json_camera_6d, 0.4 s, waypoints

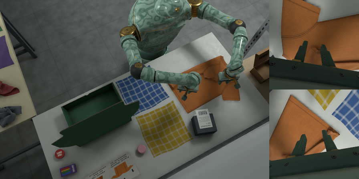R 306 9 1376, 2 28 96, -99 -16 7, 43. L 558 -45 1416, 6 35 93, -99 11 3, 35. Base. Camera 2210, -5 -37 -93
{"right": {"position": [0.306, 0.009, 1.376], "rotation": [-0.170, 0.948, -0.270, -0.985, -0.157, 0.070], "gripper": 0.043}, "left": {"position": [0.558, -0.045, 1.416], "rotation": [0.091, 0.931, -0.354, -0.994, 0.107, 0.026], "gripper": 0.035}, "base": [0.000, 0.000, 0.000]}

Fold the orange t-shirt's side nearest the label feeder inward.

{"right": {"position": [0.312, 0.023, 1.373], "rotation": [-0.431, 0.871, -0.236, -0.898, -0.390, 0.202], "gripper": 0.043}, "left": {"position": [0.568, -0.034, 1.416], "rotation": [-0.179, 0.931, -0.319, -0.980, -0.140, 0.140], "gripper": 0.035}, "base": [0.000, 0.000, 0.000]}
